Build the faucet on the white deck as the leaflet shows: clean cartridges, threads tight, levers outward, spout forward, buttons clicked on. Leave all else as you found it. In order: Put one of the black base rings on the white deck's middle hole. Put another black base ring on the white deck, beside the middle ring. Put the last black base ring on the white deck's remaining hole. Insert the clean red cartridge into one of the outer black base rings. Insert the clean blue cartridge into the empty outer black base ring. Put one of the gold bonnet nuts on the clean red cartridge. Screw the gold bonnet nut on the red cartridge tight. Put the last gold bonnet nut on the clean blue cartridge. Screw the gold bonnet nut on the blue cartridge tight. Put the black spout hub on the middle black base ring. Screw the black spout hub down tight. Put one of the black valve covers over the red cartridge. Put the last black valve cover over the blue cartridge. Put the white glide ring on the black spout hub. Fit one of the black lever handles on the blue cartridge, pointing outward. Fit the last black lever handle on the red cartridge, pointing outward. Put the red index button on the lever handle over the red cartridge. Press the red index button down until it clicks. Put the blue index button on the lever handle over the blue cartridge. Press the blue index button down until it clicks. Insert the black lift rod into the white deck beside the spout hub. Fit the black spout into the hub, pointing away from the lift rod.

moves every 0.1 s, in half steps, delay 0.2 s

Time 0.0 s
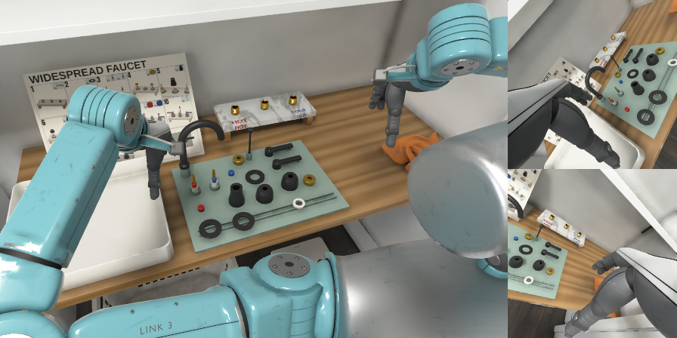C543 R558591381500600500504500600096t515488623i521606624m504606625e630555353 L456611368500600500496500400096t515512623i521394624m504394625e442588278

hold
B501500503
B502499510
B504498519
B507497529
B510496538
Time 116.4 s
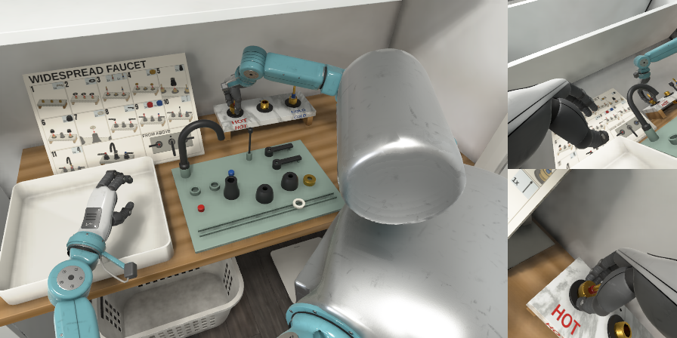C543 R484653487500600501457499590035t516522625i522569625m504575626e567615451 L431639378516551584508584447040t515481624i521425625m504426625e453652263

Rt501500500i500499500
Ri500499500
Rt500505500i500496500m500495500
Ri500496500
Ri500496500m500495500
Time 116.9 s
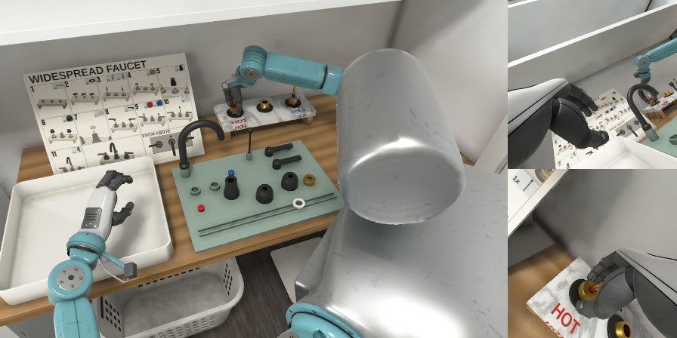C543 R485653487500600500457500590041t515519624i521574625m504575625e567615451 L431639378516551584508584447040t515481624i521425625m504426625e453652263

Rt500503500i500496500m500495500
Rt500503500i500496500m500498500
Rt500503500i500496500m500500499
Rt501505499i500497499m500497499
Rt501515497i500491498m500493498
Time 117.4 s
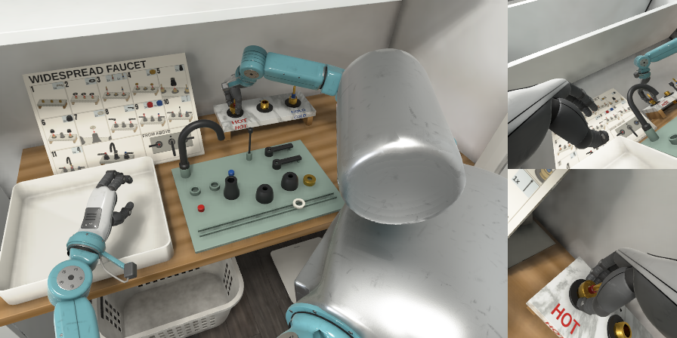C543 R484653487500600500457500590031t515524624i521569625m504569626e567615451 L431639378516552584508584447040t515481624i521425625m504426625e453652263

Rt502519495i500488497m500491498
hold
R501498501500506500500t502519495i499488497m501491498
R501498501500514500500m501491497
R504500501500522500500
R507500502500528500500t502521494i499487496m500490497
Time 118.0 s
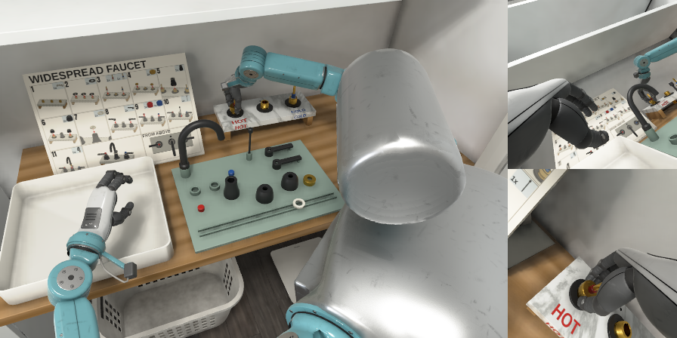C543 R484653487500600500459500591027t515525624i522567625m504568626e567615451 L431639378516552584508584447040t515481624i521425625m504426625e453652263

R507500502500530500500t502524492i499486495m500489496
R507500502500532500500t504526492i499484495m500488496
R507500502500528500500t505527491i498484495m500487495
hold
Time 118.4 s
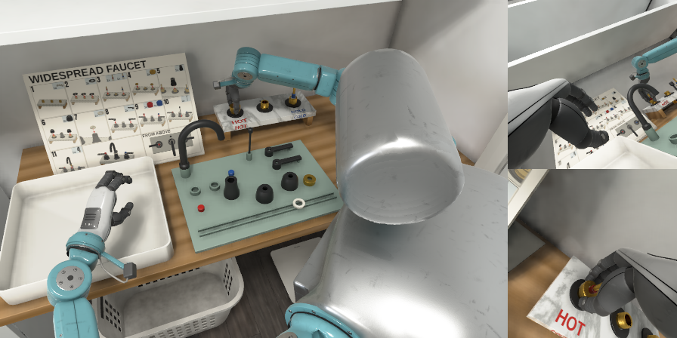C543 R484653487499600500477500597027t513526624i522566625m504569626e563615450 L430639377516552584508584447040t515481624i521425625m504426625e453652263

R507500502500506497500t507527491
hold
hold
R507500502500498500500t504514497i499492498m500493498
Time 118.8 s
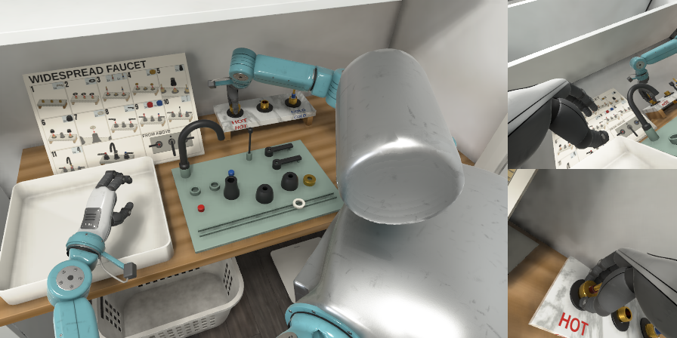C543 R484653487500600500485500599026t512526624i522566625m504569626e560615449 L431639378516552584508584447040t515481624i521425625m504426625e453652263

R504500501500492500500t499500500i500499500m500499500
R503500500t500499500i500501500m500501500
R501496501t500499500i500502500m500502500
R501478501t500499500i500502500m500502500
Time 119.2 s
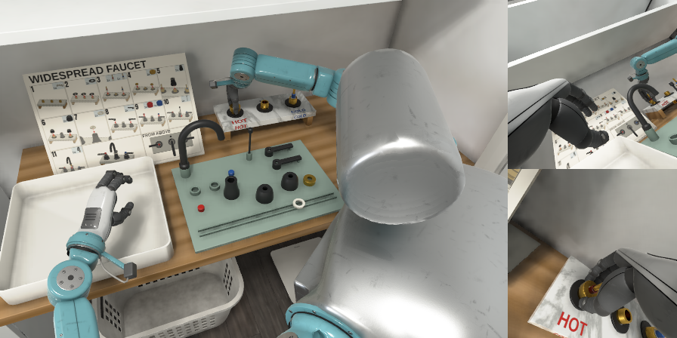C543 R484653487499600500482500598029t512524624i523567625m504570626e561615449 L431639378516551584508584447040t515481624i521425625m504426625e453652263

R500458500t500498500i500502500m500503500
R499444499500498500500t501493500i499507500m500506500e494468500
R500440497500496500500t502494500m500505499
R510450490499488499500t502496500
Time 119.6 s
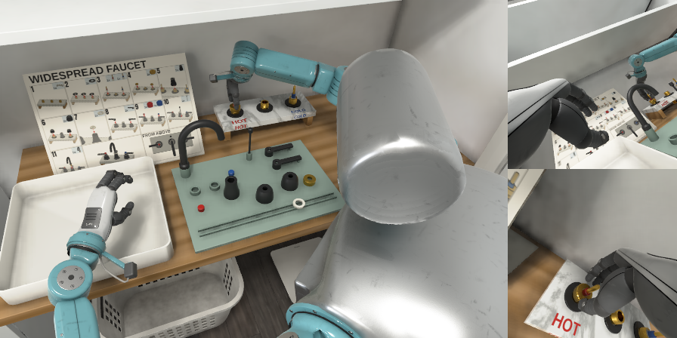C543 R485649487500600500482500598033t512523624i523570625m503572626e561613449 L431639378516552584508584447040t515481624i521425625m504426625e453652263

R516466482499478499500
R522480473500468500500t501500500i499501500m501500500
R527488468500462500500
R532492464500462500500
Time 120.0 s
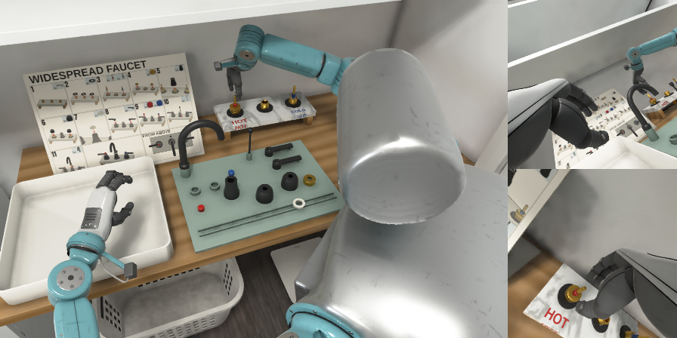C543 R486638484500600500471500596044t514517624i522576625m503577625e563608450 L431639378516551584508584447040t515481624i521425625m504426625e453652263

R532496464500462500500
R532498464499460499500
R532500464499460499500
R530500465499462501500
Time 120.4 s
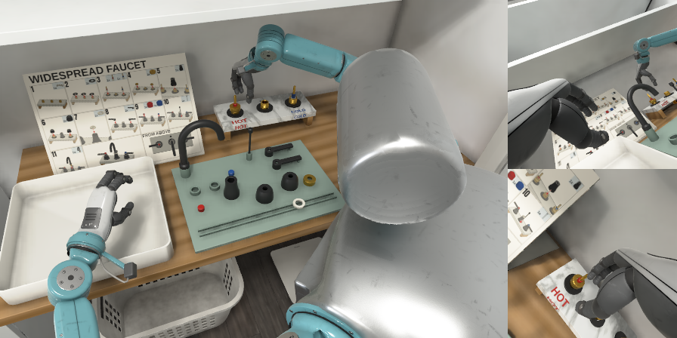C543 R493637477500600501445499583044t515517624i521576625m504577625e575609453 L431639378516551584508584447040t515481624i521425625m504426625e453652263

R530502465499462501500
R532504464499462499500
R532504464499462499500
R530506462499462499500
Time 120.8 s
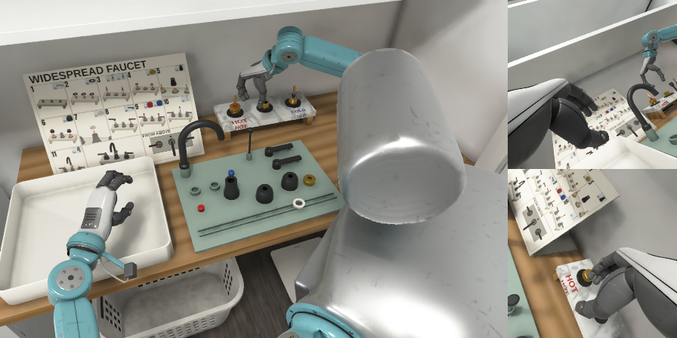C543 R499637469500600501424499564044t515517624i521576625m504577625e587610453 L431639378516551584508584447040t515481624i521425625m504426625e453652263

R529504464499460501500
R530506465499460501500
R530506465499462499500
R530506465499462499500
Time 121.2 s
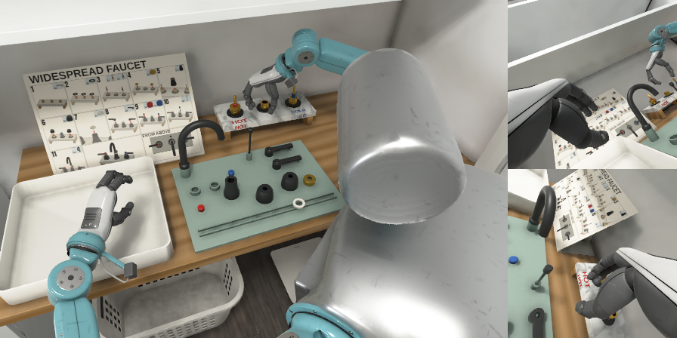C543 R506638461500600500408499540044t515517624i521576625m504577625e597611452 L431639378516551584508584447040t515481624i521425625m504426625e453652263

R530508465500462500500
R532508464500462500500
R532508464499460499500
R529510464499460499500
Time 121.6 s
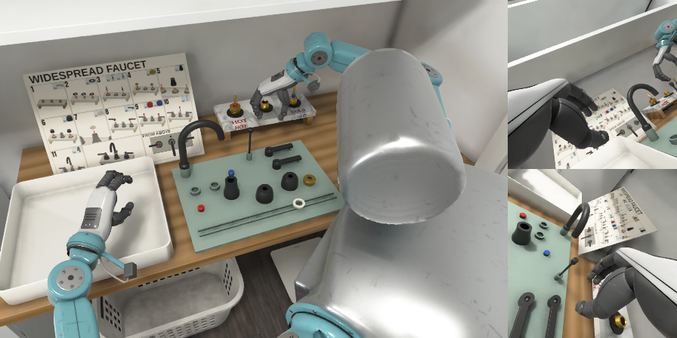C543 R512639454500600501401500513044t515517624i521576625m504577625e605610450 L431639378516551584508584447040t515481624i521425625m504426625e453652263

R530510465499462499500
R532512464500462500500
R530512465500462500500
R530512465499462499500
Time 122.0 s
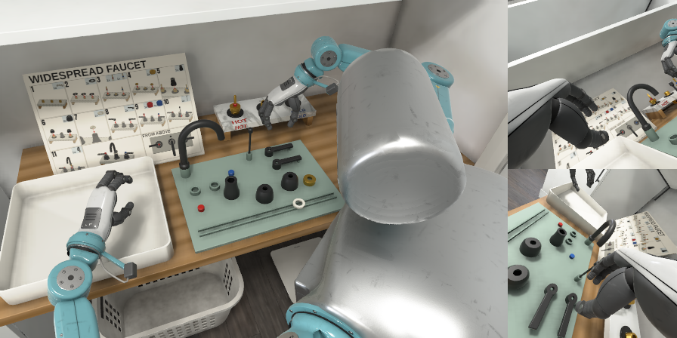C543 R519641446500600500401500485044t515517624i521576625m504577625e611610448 L431639378516551584508584447040t515481624i521425625m504426625e453652263

R530514465499460499500
R529516464500460500500
R530516465500462500500
R530516465499462499500
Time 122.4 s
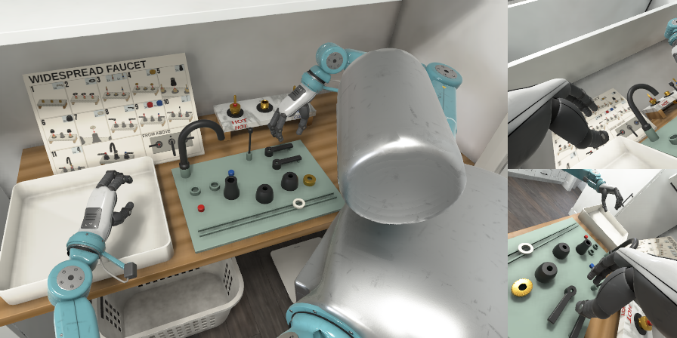C543 R525644439500600500408500460044t515517624i521576625m504577625e615609446 L431639378516551584508584447040t515481624i521425625m504426625e453652263

R530518465499460499500
R529522467500460500500
R529524467500462500500
R529528467499462499500
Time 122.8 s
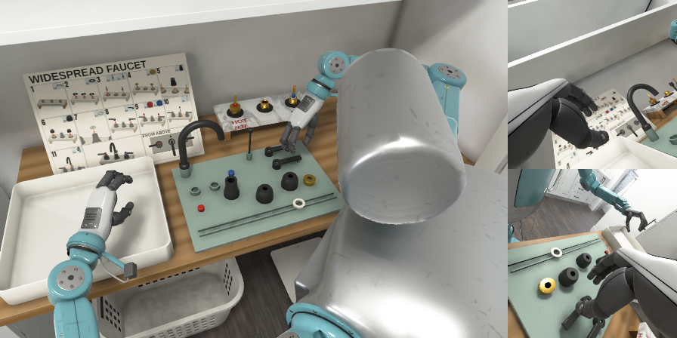C543 R532648431500600500426500433044t515517624i521576625m504577625e617609445 L431639378516551584508584447040t515481624i521425625m504426625e453652263

R527532468499462499500
R525538471500464500500
R519542476500466500500
R513540485500472500500
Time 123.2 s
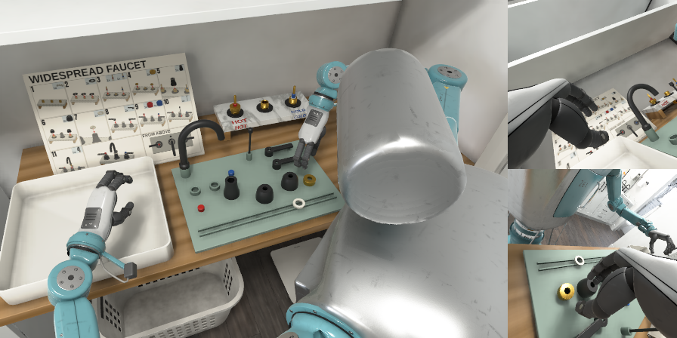C543 R538654424500600500447500415044t515517624i521576625m504577625e618609444 L431639378516551584508584447040t515481624i521425625m504426625e453652263

R506534492500480500500
R503520497
R501508499
hold
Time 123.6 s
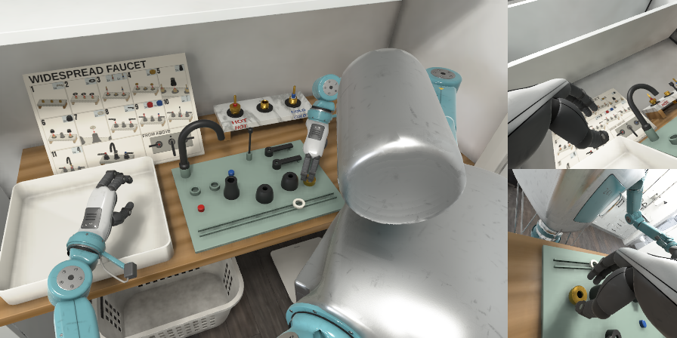C543 R540662421500600500463500407044t515517624i521576625m504577625e616611445 L431639378516552584508584447040t515481624i521425625m504426625e453652263

hold
R500514500
R500530500
R500534500
R500528500
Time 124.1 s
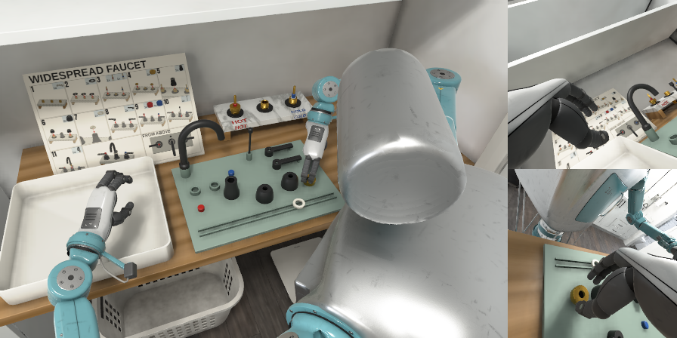C543 R540663421500600500463500407044t515517624i521576625m504577625e616612445 L431639378516551584508584447040t515481624i521425625m504426625e453652263

hold
R500504500
hold
hold
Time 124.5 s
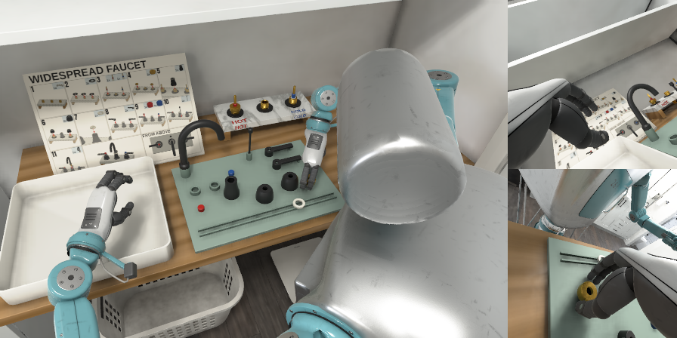C543 R540669421500600500463500407044t515517624i521576625m504577625e616613445 L431639378516552584508584447040t515481624i521425625m504426625e453652263

R501500501500498500500t500505500i500495500m500495500
hold
Rt500505500i500495500m500495500
Rt500504500i500495500m500495500
Rt500504500i500495500m500495500
Rt500504500i500495500m500495500
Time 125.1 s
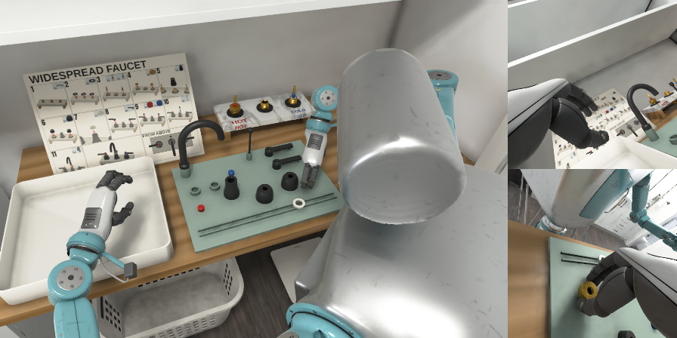C543 R540669421500600500464500407035t515522624i521572625m504572625e616613445 L431639378516551584508584447040t515481624i521425625m504426625e453652263

Rt500501500i500499500m500499500
Rt501509498i500495499m500498499
Rt502516496i500491497m500495498
Rt502520494i500488496m500493497
hold
Rt501517496i499489497m500493498
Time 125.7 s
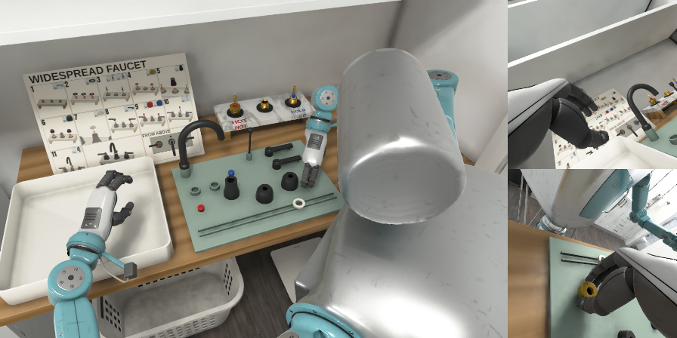C543 R540669421500600500464500407028t515525624i521567625m504569626e616613445 L431639378516551584508584447040t515481624i521425625m504426625e453652263

R499496501500502500500t500513497i499491498m500494498
R499478501500504500500
R498454510500508500500
R497436531500520500500t501514497
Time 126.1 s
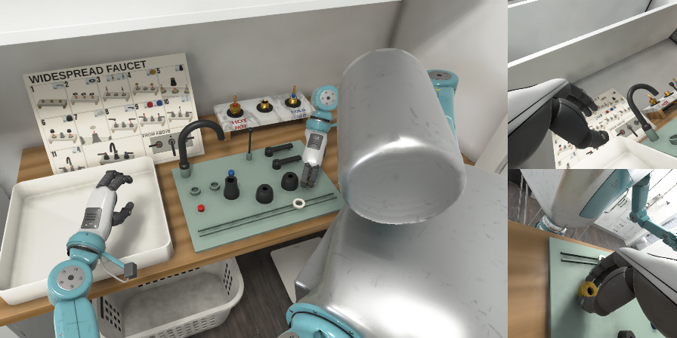C543 R540669421500600500463500407028t515525624i521567625m504568625e616613445 L431639378516551584508584447040t515481624i521425625m504426625e453652263

R496428557500530500500t501515496
R493434576500536500500t501517496i499489497m501493498
R493444588500538500500t501519495i499488497
R493456593499540499500t501520495m501492498
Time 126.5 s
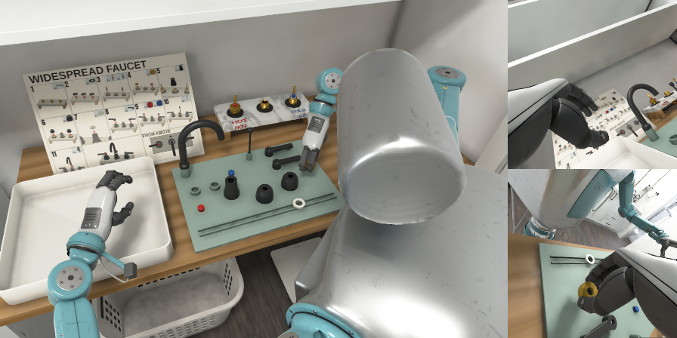C543 R540657428500600500451500413028t515525624i521567625m504568625e619609444 L431639377516551584508584447040t515481624i521425625m504426625e453652263

R491462595500540500500
R491468595500540500500
R491472595501540499500
R493476596503540500500
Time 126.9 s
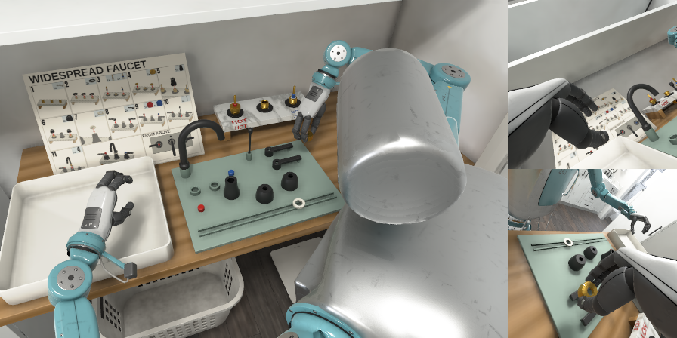C543 R538646447500600500428500430027t515525624i521566626m504568626e619608444 L431639378516551584508584447040t515481624i521425625m504426625e453652263

R493478596501540501500
R491480597500540500500
R491480597501540499500
R490482596503540500500
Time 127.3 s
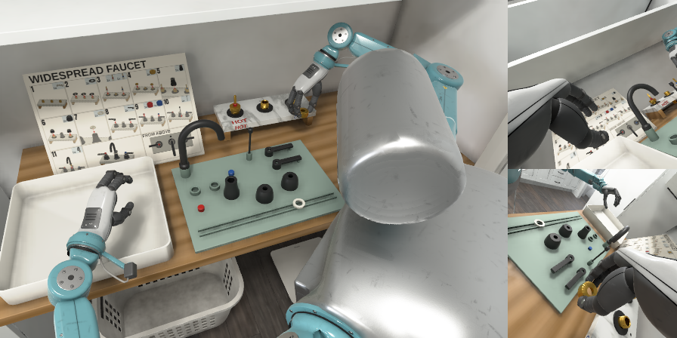C543 R536641467500600499411500454027t515525624i521566626m504568626e615609446 L431639378516551584508584447040t515481624i521425625m504426625e453652263

R491484595503540500500
R493490590501538499500e457496513
R492494583501534499500
R493498565503526500500
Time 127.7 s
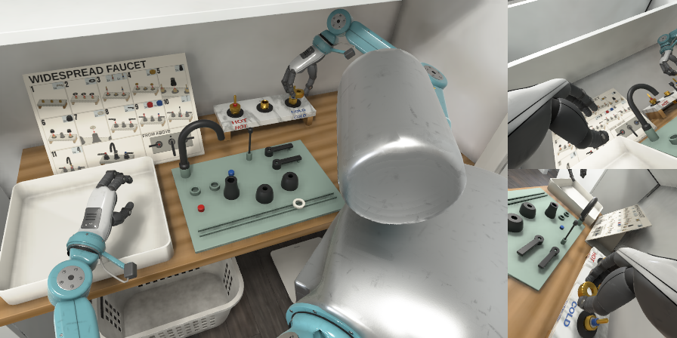C543 R535637487500600499402500481027t515525624i521566626m504568626e606611449 L431639378516552584508584447040t515481624i521425625m504426625e453652263

R495506544503518500500
R497504523503510500500
R498502507t501517496i500489497m500493498
Rt500514497i500491498m500494498
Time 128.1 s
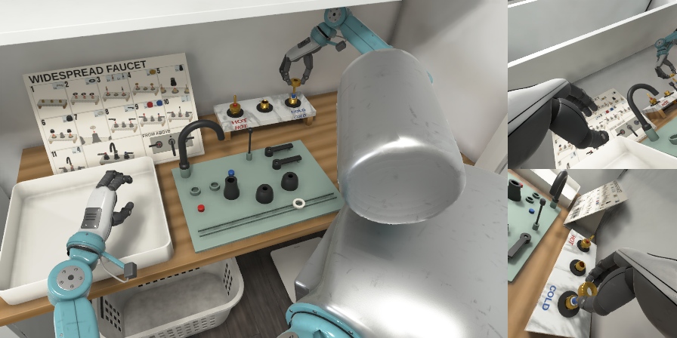C543 R534637501500600499400500501027t515525624i521566626m504568626e599610451 L431639378516552584508584447040t515481624i521425625m504426625e453652263

hold
hold
R500504500503500500500
R500510497
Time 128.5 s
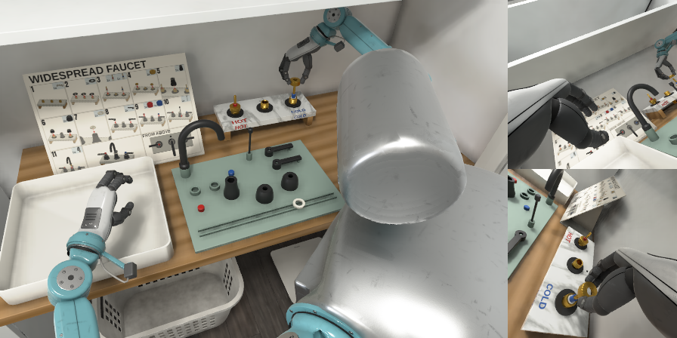C543 R533637502500600500400500503028t515525625i522566626m504568626e598610451 L431639378516552584508584447040t515481624i521425625m504426625e453652263

R500514497
R499518499
R500526500
R501534501
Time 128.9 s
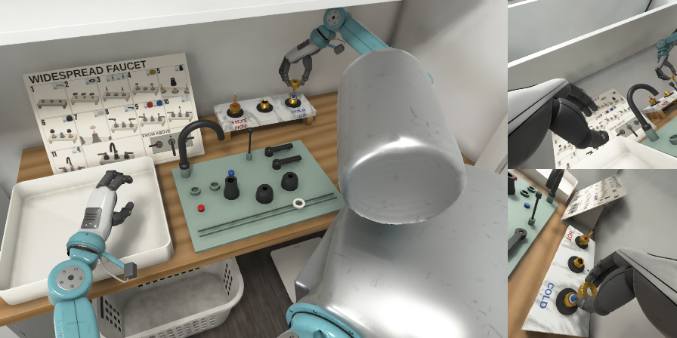C543 R533639502500600501400500503028t514525625i522566626m504568626e600611451 L431639378516551584508584447040t515481624i521425625m504426625e453652263

R501538501
R500538500
R499534499
R501528499t502515496
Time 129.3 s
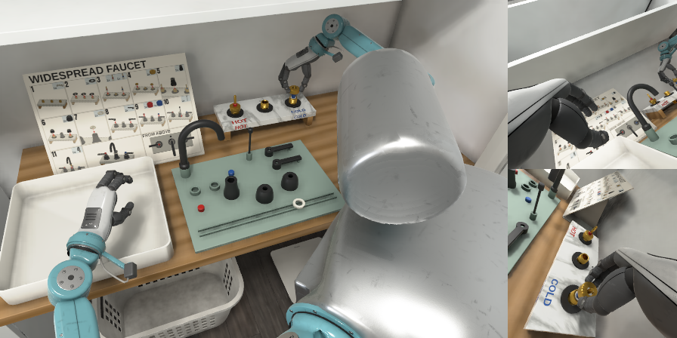C543 R534646502500600501400500503028t514525625i522566626m504568626e601613451 L431639378516551584508584447040t515481624i521425625m504426625e453652263

R500516500
hold
R500502500t502516496i499490497m500493498
Rt502514496i499491497
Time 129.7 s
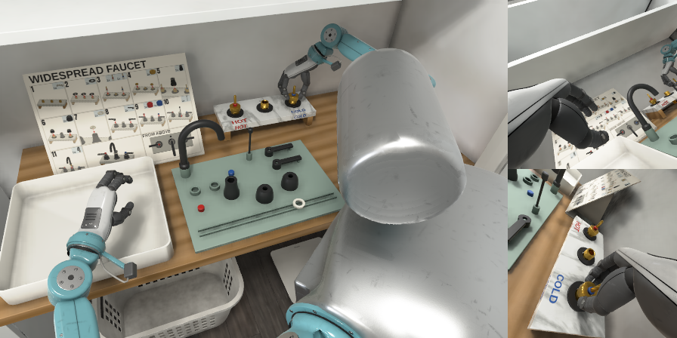C543 R533651502500600501400500503028t515525624i522566626m504568626e602614450 L431639378516551584508584447040t515481624i521425625m504426625e453652263

R500502500501504499500t502517495i499490496m500493497
R500502500501518499500t502520494i499488496m501492497
R500500500500538500500t502516496i499491498m501494498
R499500501500564500500i499491498
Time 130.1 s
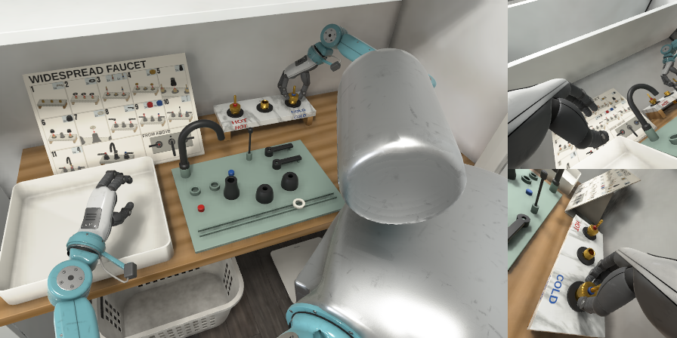C543 R533651502501600502400501505027t515525624i521566625m504568625e603614450 L431639378516551584508584447040t515481624i521425625m504426625e453652263

R499502501500586500500t502519495i499489497m500492497
R499502501500596500500t502521494i499487496
R497502503501598501500t503522494i499486496m500491497
R497502503500602500500
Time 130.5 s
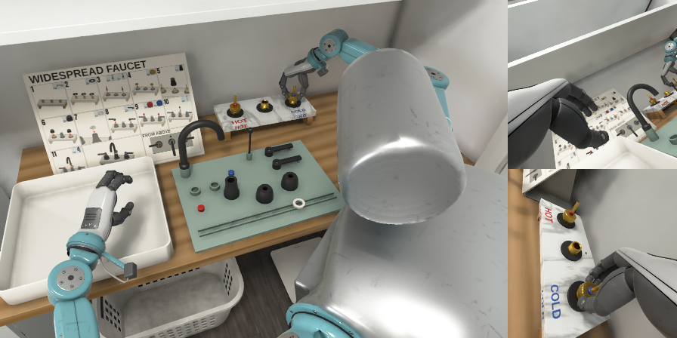C543 R533651502502600501415501552027t515525624i521566625m504568626e610613448 L431639377516551584508584447040t515481624i521425625m504426625e453652263

R499502504500608500500e460506513
R500502506501612501500
R500502506501614501500
R501502504500610500500
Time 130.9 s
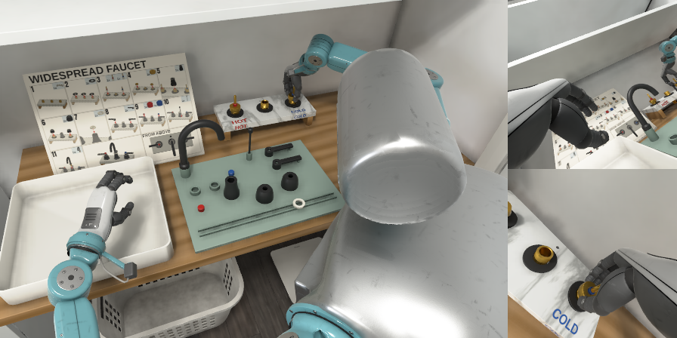C543 R533652503502600500464501593027t515526624i521566625m504568625e607613449 L431639378516551584508584447040t515481624i521425625m504426625e453652263

R501502504500602500500
R501502501500578500500
R500502500499540499500
R500500500499512499500
